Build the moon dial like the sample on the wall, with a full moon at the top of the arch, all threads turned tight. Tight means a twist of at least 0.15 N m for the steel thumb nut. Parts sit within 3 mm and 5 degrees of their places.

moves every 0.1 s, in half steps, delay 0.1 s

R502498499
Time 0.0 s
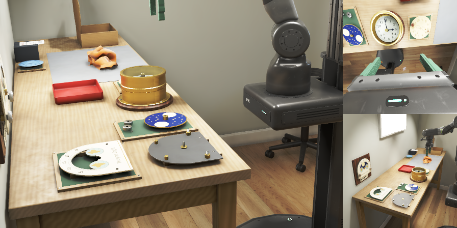C520 R489572681500600500474500597110e571481652

B505501500
B515504500
B524507500
B524507500
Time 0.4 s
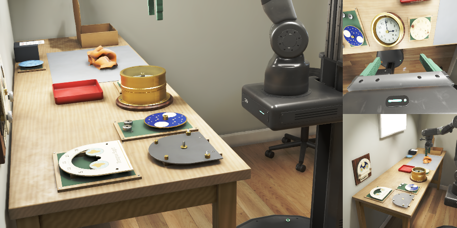C520 R487571679500600500474500597110e569481650

B514504500
hold
hold
hold
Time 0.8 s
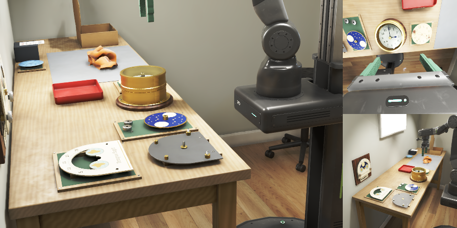C520 R481572676500600500474500597110e563481647

hold
hold
hold
hold
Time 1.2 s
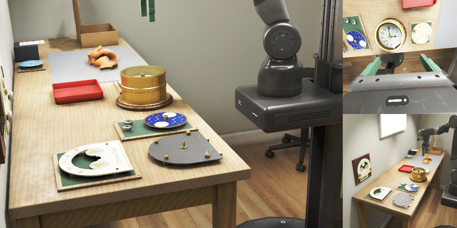C520 R481572676500600500474500597110e563481647

R505510485500494500460
R507524467500488500460
R510540449500486500460
R512548436500484500500
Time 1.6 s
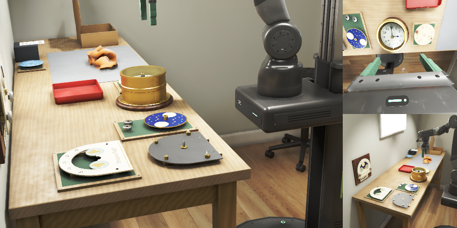C520 R482574673500600500470500595110e563481646

R514556426500482500460
R515560421501482502460
R515562421498482501471
R515562421498482501500
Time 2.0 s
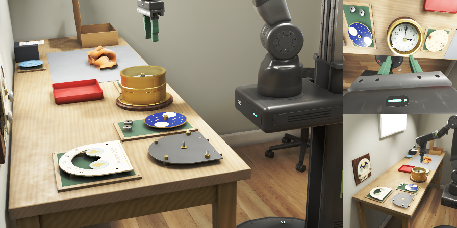C520 R485588656500600501457500590040e563481643

R515562421500482500500
R516562419500480500500
R514562420498480501500
R514562420498482501500
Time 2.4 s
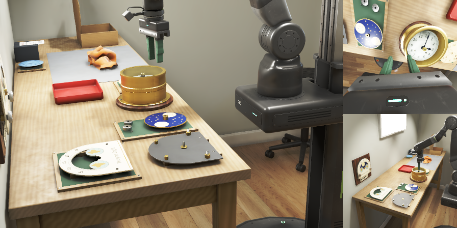C520 R488602639500600501444500583040e559482637

R514560420498482501500
R516558419498482501500
R516558419500482500500
R516556419500482500500
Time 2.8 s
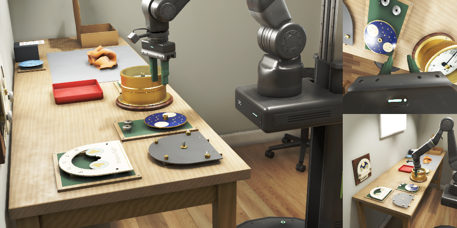C520 R491613624500600500435500576040e552485629

R514552426498482501500
R512544436498482501500
R509532451498486501500
R508522465500490500500
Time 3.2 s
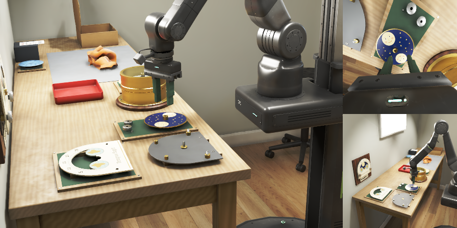C520 R494626606500600500424500566040e545490618

R506512483
hold
hold
hold
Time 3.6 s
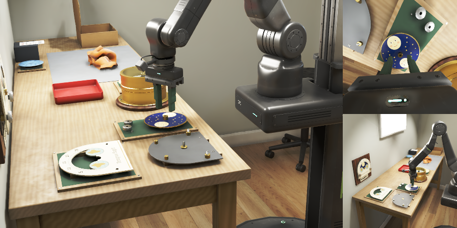C520 R494628603500600501423500563040e544492614

hold
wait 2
R503496503
hold
hold
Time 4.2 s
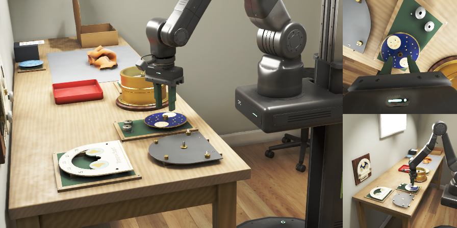C520 R495628603500600500423500563040e544491615

hold
R500512500
R498524501
R498530501
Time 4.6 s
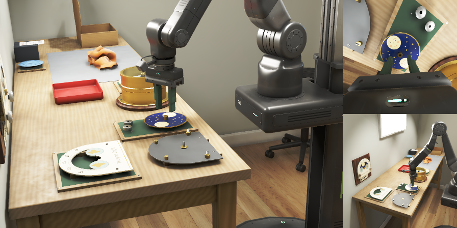C520 R494629603500600500423500563040e543492614

R501528502
R501522502
R501514502
hold
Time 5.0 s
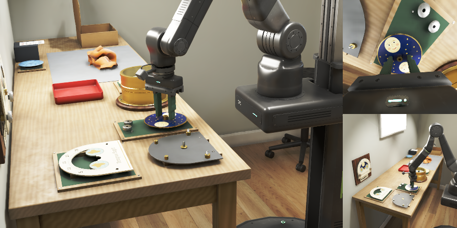C520 R494635603500600500423500563040e539495612

R503500501
R503498501498498501460
hold
hold
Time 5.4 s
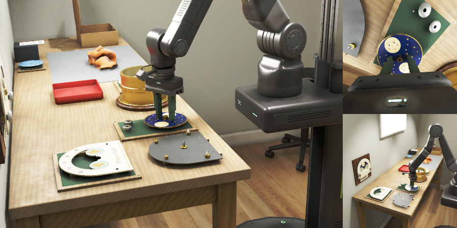C520 R494635603500600500422500563040e538495611

hold
hold
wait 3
R502488499
R502476495501504502500
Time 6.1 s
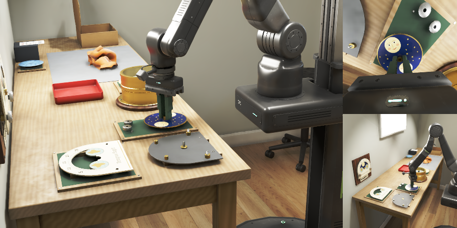C520 R494635603500600500422500563014e538495612

R508468476501516502500
R514468454500530500500
R519476426500542500500
R524486405499548498500
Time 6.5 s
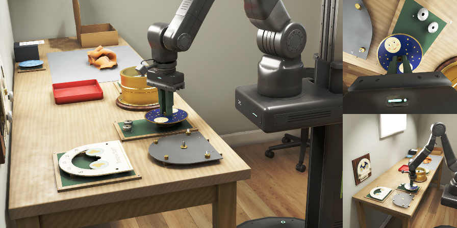C520 R495630598499600500430499571014e544493611

R528494395499550498500
R528498395498552501500
R528500395498554501500
R525502398498552501500
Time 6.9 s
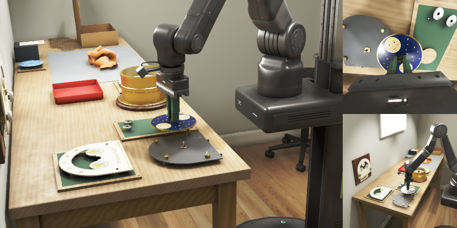C520 R500628579500600501456499590014e549494602

R522504412498552501500
R519506433497550499500
R513508456497542499500
R507508474498530501500
